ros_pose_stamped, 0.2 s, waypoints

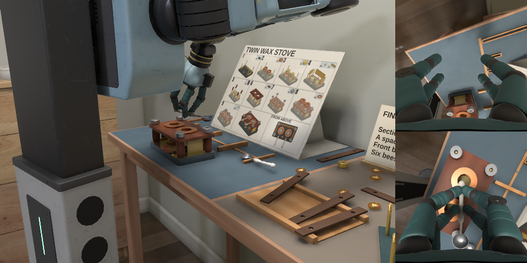R 274 57 941, -9 39 -92, 98 19 -2, 0, tips 18 -5 130, 19 8 131, -19 10 131, -19 -10 132. L 404 317 951, 0 0 -100, 84 -54 0, 59, tips 18 38 131, 19 -38 131, -19 -38 131, -19 38 131. Base. Camera -441 -746 1179, 66 70 -27, 72 -70 -3
right_pose: {position: {x: 0.2743, y: 0.0569, z: 0.9415}, orientation: {x: -0.626, y: -0.753, z: -0.125, w: 0.163}}
right_gripper: {position: 0.0000}
right_thumb: {thumb_x: 0.0181, thumb_y: -0.0052, thumb_z: 0.1304}
right_index: {index_x: 0.0186, index_y: 0.0077, index_z: 0.1307}
right_middle: {middle_x: -0.0186, middle_y: 0.0100, middle_z: 0.1315}
right_ring: {ring_x: -0.0186, ring_y: -0.0102, ring_z: 0.1315}
left_pose: {position: {x: 0.4037, y: 0.3170, z: 0.9508}, orientation: {x: -0.878, y: -0.479, z: 0.000, w: 0.001}}
left_gripper: {position: 0.0590}
left_thumb: {thumb_x: 0.0185, thumb_y: 0.0376, thumb_z: 0.1309}
left_index: {index_x: 0.0186, index_y: -0.0376, index_z: 0.1311}
left_middle: {middle_x: -0.0186, middle_y: -0.0379, middle_z: 0.1311}
left_ring: {ring_x: -0.0186, ring_y: 0.0377, ring_z: 0.1310}
base: {forward: 0.0000, left: 0.0000, turn_left: 0.000}

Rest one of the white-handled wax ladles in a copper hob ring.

right_pose: {position: {x: 0.2315, y: 0.0846, z: 0.9415}, orientation: {x: -0.369, y: -0.906, z: -0.070, w: 0.196}}
right_thumb: {thumb_x: 0.0181, thumb_y: -0.0026, thumb_z: 0.1293}
right_index: {index_x: 0.0186, index_y: 0.0041, index_z: 0.1285}
right_middle: {middle_x: -0.0186, middle_y: 0.0024, middle_z: 0.1287}
right_ring: {ring_x: -0.0186, ring_y: -0.0026, ring_z: 0.1287}
left_pose: {position: {x: 0.4038, y: 0.3164, z: 0.9509}, orientation: {x: -0.878, y: -0.479, z: 0.000, w: 0.001}}
left_thumb: {thumb_x: 0.0185, thumb_y: 0.0378, thumb_z: 0.1309}
left_index: {index_x: 0.0186, index_y: -0.0380, index_z: 0.1311}
left_middle: {middle_x: -0.0186, middle_y: -0.0383, middle_z: 0.1311}
left_ring: {ring_x: -0.0186, ring_y: 0.0377, ring_z: 0.1311}
base: {forward: 0.0001, left: 0.0000, turn_left: 0.001}
